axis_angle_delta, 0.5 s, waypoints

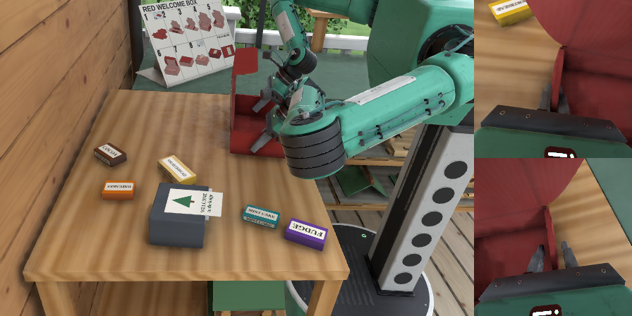R 456 -159 45, 59 -3 -80, -4 -100 0, 35. L 472 79 31, 58 -2 -81, -4 -100 0, 9. Base. Camera 571 1011 605, -5 -83 -55, -100 0 8

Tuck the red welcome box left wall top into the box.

right position: 0.0 0.0 0.0
left position: 0.1 0.2 -1.6; rotation: 0.07 -0.99 0.13 1.1; gripper: 0.8
base: 0.0 0.0 0.0
